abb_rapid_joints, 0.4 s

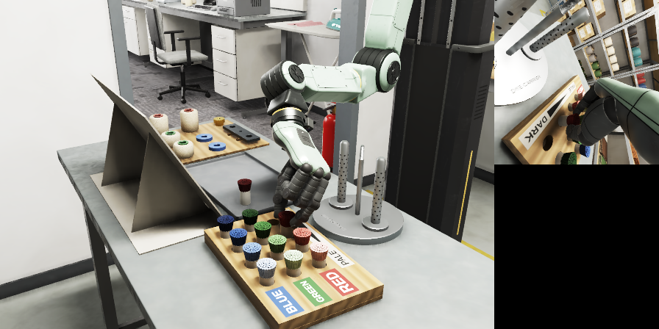R joints -7 12 90 36 -71 -93, 632 184 73, 48 1 -88, 2 100 3, 13, tips 21 33 148, 21 76 150, 8 54 76, -13 52 67. Torso joints 774. Camera 1148 751 504, -55 -74 -40, -79 61 -2
MoveAbsJ [-7.2,11.6,90.2,36.1,-71.4,-93.5], vmax, fine, tool0;
g_MoveTo 12.6;
Set_thumb [20.5,33.1,148.3];
Set_index [20.9,75.5,150.0];
Set_middle [8.4,54.1,76.0];
Set_ring [-13.4,51.9,67.1];
Set_torso [774.2];

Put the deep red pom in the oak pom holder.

MoveAbsJ [-7.2,11.5,88.7,36.4,-70.1,-94.5], vmax, fine, tool0;
g_MoveTo 0.0;
Set_thumb [22.4,45.0,145.3];
Set_index [22.8,64.9,147.1];
Set_middle [8.4,54.2,76.1];
Set_ring [-13.4,51.2,67.7];
